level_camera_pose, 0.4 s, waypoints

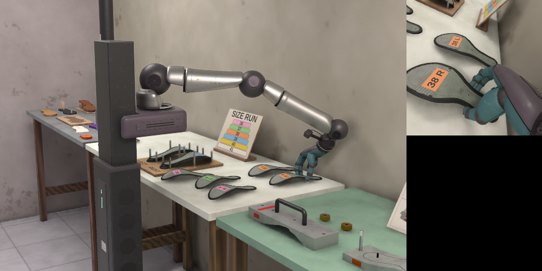R 383 582 2010, -23 97 -8, -36 -1 93, 42, tips 15 17 124, 24 75 125, 6 72 125, -10 43 55, -22 41 51. Base. Camera 601, 0 21 98, 100 0 0
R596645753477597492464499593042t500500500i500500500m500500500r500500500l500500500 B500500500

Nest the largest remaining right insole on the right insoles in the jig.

R594635755476597494470499596027t503528493i499487498m499488496r500499500
